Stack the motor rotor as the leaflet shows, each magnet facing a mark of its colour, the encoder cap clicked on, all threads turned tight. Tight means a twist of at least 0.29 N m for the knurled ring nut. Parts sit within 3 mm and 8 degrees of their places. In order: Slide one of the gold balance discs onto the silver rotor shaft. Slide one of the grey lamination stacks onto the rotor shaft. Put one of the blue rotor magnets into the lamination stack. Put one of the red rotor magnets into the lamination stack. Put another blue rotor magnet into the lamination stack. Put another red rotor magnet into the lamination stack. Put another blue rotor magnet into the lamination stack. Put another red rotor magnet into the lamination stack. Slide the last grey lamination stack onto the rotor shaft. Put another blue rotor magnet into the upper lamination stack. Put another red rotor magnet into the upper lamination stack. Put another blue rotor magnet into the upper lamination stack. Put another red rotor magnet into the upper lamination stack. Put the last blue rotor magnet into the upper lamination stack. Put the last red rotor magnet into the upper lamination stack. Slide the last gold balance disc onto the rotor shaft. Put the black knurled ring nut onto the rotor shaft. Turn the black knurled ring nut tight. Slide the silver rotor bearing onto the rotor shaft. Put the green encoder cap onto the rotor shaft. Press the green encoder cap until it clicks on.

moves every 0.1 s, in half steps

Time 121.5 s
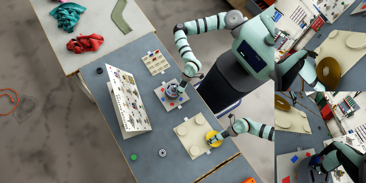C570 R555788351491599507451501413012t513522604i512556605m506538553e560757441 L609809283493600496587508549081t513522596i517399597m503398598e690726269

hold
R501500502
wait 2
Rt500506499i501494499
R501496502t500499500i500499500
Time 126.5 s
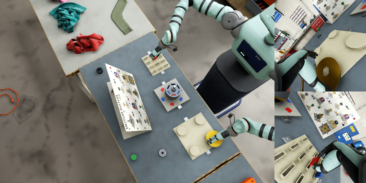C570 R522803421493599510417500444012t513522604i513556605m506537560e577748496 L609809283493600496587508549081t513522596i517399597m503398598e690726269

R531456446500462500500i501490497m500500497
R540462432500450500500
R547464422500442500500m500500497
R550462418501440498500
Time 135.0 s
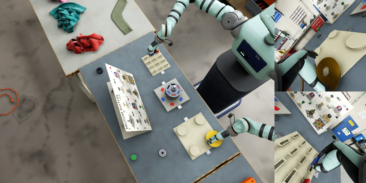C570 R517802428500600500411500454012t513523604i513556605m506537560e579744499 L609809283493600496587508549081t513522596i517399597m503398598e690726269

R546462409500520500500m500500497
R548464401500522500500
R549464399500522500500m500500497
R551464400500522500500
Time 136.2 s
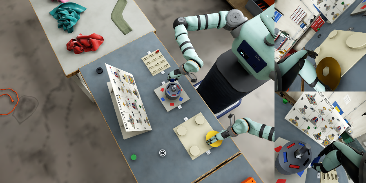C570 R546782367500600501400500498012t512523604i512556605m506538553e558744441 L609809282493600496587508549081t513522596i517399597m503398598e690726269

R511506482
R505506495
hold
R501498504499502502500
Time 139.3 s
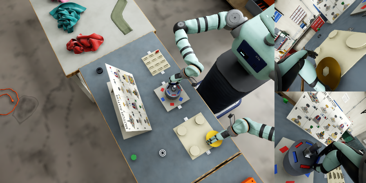C570 R547790365499600498400499500015t512521604i512558605m506538553e559750440 L609809283493600496587508549081t513522596i517399597m503398598e690726269

R501492504t500497500i500502500
R498486516500498500500t500495500i500504500m500499503
R493484533500494500500t501496500m500500505
R485500562500488500500m500500505
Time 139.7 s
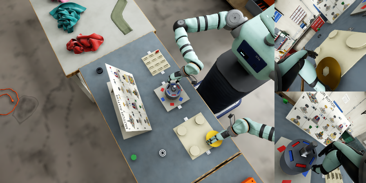C570 R547788368499600498400499498020t512517604i512562605m506537556e558749444 L609809282493600497587508549081t513522596i517399597m503398598e690726269

R477516589500484500500m499500505
R470526608500480500500m499499504
R467528618501476498500m500499504
R466530621502476499500m500500502
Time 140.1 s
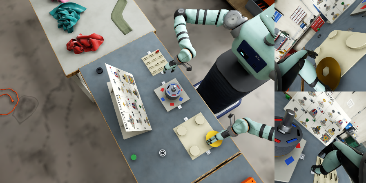C570 R540793390500600498402500482021t513516604i512563605m505536561e563753471 L609809283493600496587508549081t513522596i517399597m503398598e690726269

R467530619502476501500
R468530616502476501500
R468528616502478501500
R468528614502478501500
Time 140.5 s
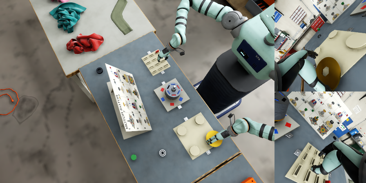C570 R532800417500600500406500465022t513516604i512563605m505537562e577745496 L609809283493600496587508549081t513522596i517399597m503398598e690726269

R470526608500478500500
R474524592500482500500
R482524572500486500500
R491524541500490500500
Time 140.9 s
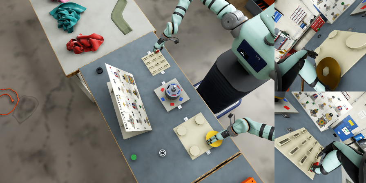C570 R526807437500600500412500452022t513516604i512563605m505537562e586734505 L609809283493600496587508549081t513522596i517399597m503398598e690726269

R497524518
R501514504
R502502501
hold
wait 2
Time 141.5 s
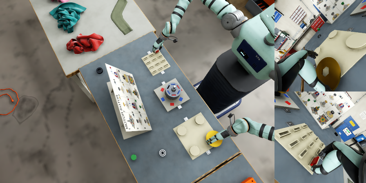C570 R525810439500600500413500451022t513516604i512563605m505537562e586735505 L609809283493600496587508549081t513522596i517399597m503398598e690726269

hold
R502496499
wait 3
R502500499t500505500i500495500
R502502499
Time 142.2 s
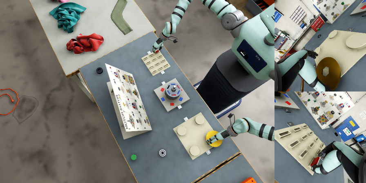C570 R525811439500600500413500451018t513518604i512561605m505537562e586736505 L609809283493600496587508549081t513522596i517399597m503398598e690726269

R502502501t500505500i500495500
R502500501t500504500i500495500
Rt500504500i500495500
R502494501t499500500i500499500
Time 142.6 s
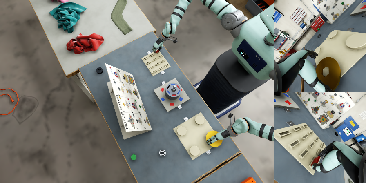C570 R525811439500600500413500451013t513521605i512557606m505537562e586736505 L609809283493600496587508549081t513522596i517399597m503398598e690726269

R502480499t500504499i501496499
R504464495500498500500t501508498i502491498m500500498
R507452473500494500500t501511497i501489497m500500497
R513446446500490500500
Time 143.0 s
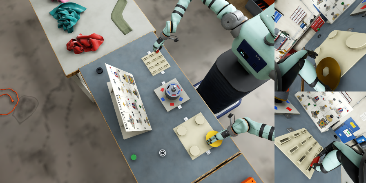C570 R526803435500600500415500448012t513522604i513556605m505537560e586733505 L609809283493600496587508549081t513522596i517399597m503398598e690726269

R517450417500484500500t501511497i501489497m500500497
R521456396500480500500
R521458387500478500500m500500497
R521456387500478500500
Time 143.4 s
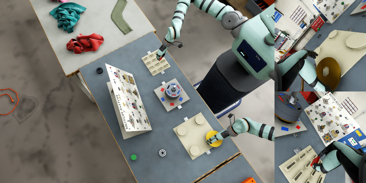C570 R530794412500600501423501436012t513522604i513556605m505537557e578741497 L609809283493600496587508549081t513522596i517399597m503398598e690726269

R523456388498478499500
R523456388498478499500m500500498
R523456388500478500500
R523460388500478500500
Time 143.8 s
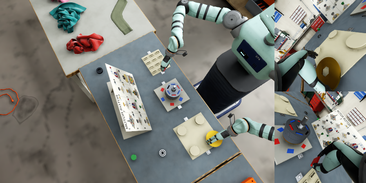C570 R535785387501600501435501424012t513522604i513556605m505537555e566748480 L609809283493600496587508549081t513522596i517399597m503398598e690726269

R522466390498478501500m500501498
R521474394498480501500
R519486410498482499500
R515496430498486499500
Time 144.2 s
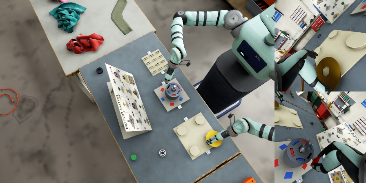C570 R539781365501600501447501415012t513522604i513556605m505538553e560750459 L609809283493600496587508549081t513522596i517399597m503398598e690726269

R510508457498492501500
R506514479499496502500
R504510495
hold
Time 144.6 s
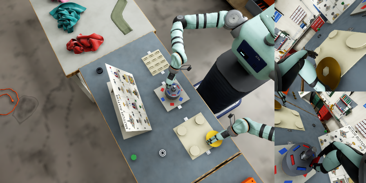C570 R540784360500600501450501413012t513522604i513556605m505538553e559752453 L609809283493600496587508549081t513522596i517399597m503398598e690726269

R501498502498500499500
hold
hold
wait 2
R501496504
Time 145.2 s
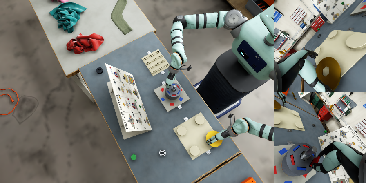C570 R540784360500600500450500413012t513522604i513556605m505538553e559752453 L609809283493600496587508549081t513522596i517399597m503398598e690726269

hold
hold
hold
R499500502498500499500
R499504504494500500500
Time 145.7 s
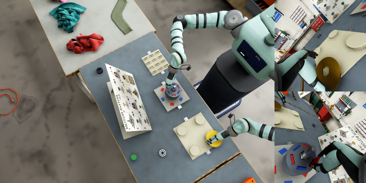C570 R540784360501600499450499413012t513522604i513556605m505538553e559753454 L609809283493600496587508549081t513522596i517399597m503398598e690726269

R501506504
R501508502
R502510501
R502512501
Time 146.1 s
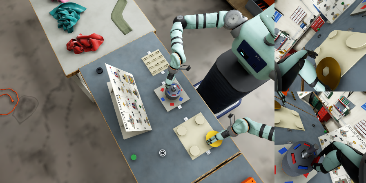C570 R540787360500600497450498413012t513522604i513556605m505538553e560755455 L609809283493600496587508549081t513522596i517399597m503398598e690726269

R501514502
R501516502
hold
R501500502
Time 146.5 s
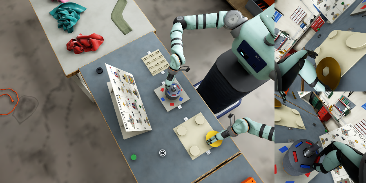C570 R540790360500600497450498413012t513522604i513556605m505538553e560757455 L609809283493600496587508549081t513522596i517399597m503398598e690726269

hold
hold
R502496501t501505499i501494499 L499508502t500499501i500501500m500501500
Rt500499500i500499500 L499520502
R501494502i500501500 L500528500
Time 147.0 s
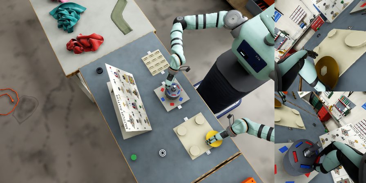C570 R540790360500600498450498413014t513521604i512557606m505538553e560757455 L608812283493600496587508549081t513522597i517400597m503399598e689728269

Rt500499500i500502500 L501530498
R502494501t500498500i500502500 L500524500
R503494503t500497500i500503500 L501516502t500499501i500502502m500503502
R505492520500504500500t500496500i500505500m500499503 L502508501t500496502i500504503m500505503
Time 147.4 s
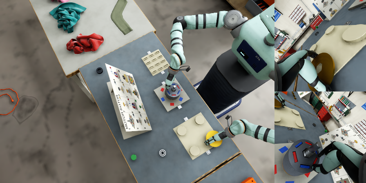C570 R540789361500600497450498414018t513519604i512560606m505538553e560756455 L608818282493600496587508549081t513521597i517400598m503401599e687732269

R506490537500510500500m500500505 Li500505503m500505503
R508486560500516500500t500497500m500500505 Lt500501500i500507504m500505503
R510484582502520499500m500500505 Li500501501m500504503
R514486599502524499500m500499504 Lm500504503
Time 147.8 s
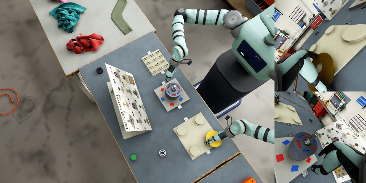C570 R541787376500600498439498421022t513516604i512563606m505537559e562753467 L608817282493600496587508549081t513522597i517403600m503406603e687732269

R518486609502526499500m500499504 L501498502m500505503
R518490613502528499500 Lm500506502
R516498614502528499500 Lm500507501
R515506610502528499500 L501500502501500498500m501508501
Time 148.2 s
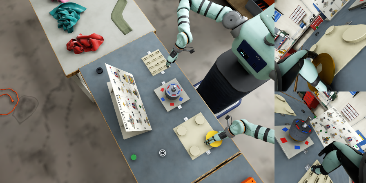C570 R545786400500600498424499436022t513515604i512564606m505536562e571743488 L608817282492600496586509549081t513522597i517403600m503408604e687732269

R515510602502526499500 Lt500498500i500505502m501502500
R515510587502522499500 Lt500493503i500508503m501503501
R512508570502516499500 Lt500489504i500510503m501505501
R507504548502512501500 Lt500489504i500509503m500507501
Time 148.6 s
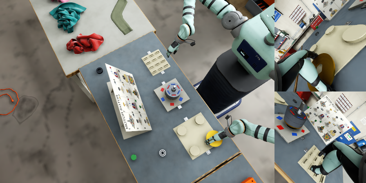C570 R547788418500600499415500448022t513515604i512564606m505536562e583731501 L608817282493600496586508550081t512517599i518407602m503409604e686732269

R506502531502508501500 Lt500494502i500506502
R504500516 Li500506502m500506501
Lt500496502i500507503
Lt500495502i500508503m500507501
Lt500494502i499509503
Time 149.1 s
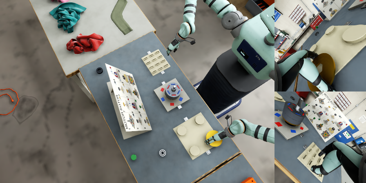C570 R548789421500600500413500450022t513515604i512564606m505536562e586727503 L608817282493600496587508549081t513515600i518406602m503409604e686732269

L504498501
L502496501
L502496501
hold
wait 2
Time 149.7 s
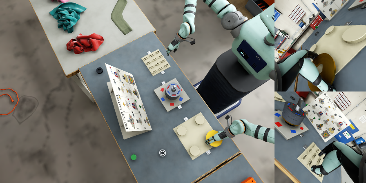C570 R548789421500600500414500450022t513515604i512564606m505536562e586727503 L608817282493600496587507549081t514515600i518407602m503410604e686731269

hold
Lt498496501i500510503m501508501
hold
L502496501
L502492501
L502486501
hold
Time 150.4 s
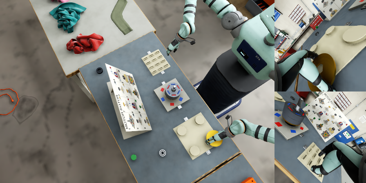C570 R548789420500600500414500450022t513515604i512564606m505536562e586727503 L608816282493600496587507549081t513515600i518408602m503410605e687731269

hold
hold
L498476506
L492456514
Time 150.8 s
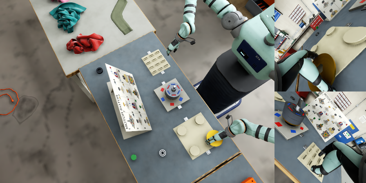C570 R548789420500600500414500450022t513515604i512564606m505536562e586727503 L608814283493600496587508550081t513515600i518408602m503410605e687730269

L474446534e469474508
L456444554e445476512
L446446568500498500500e432480514
L442448573e424480520
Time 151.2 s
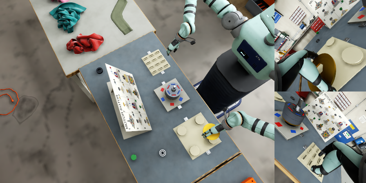C570 R548789421500600500413500450022t513515604i512564606m505536562e586727503 L599803293493600496586508550081t513515600i518408602m503410605e678725271

L442450573e420478528
L444446574e425474531
L445448572e425474537
L443448571e426472544
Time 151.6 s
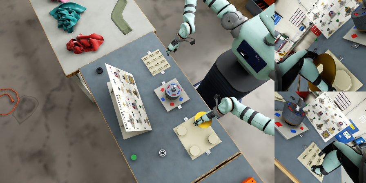C570 R548789421500600500414500450022t513515604i512564606m505536562e586727503 L586793309494600496586507550081t513515600i518408602m503410605e661719278

L445450572502500501500e432476550
L445450572e433476554
L443448571501498502500
L445450572
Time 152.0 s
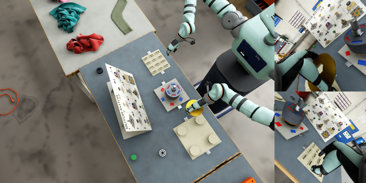C570 R547789421500600500414500450022t513515604i512564606m505536562e586727503 L572783325494600497586507551081t513515600i518408602m503410605e646713290

L444454574
L442460573
L439470577
L441484577
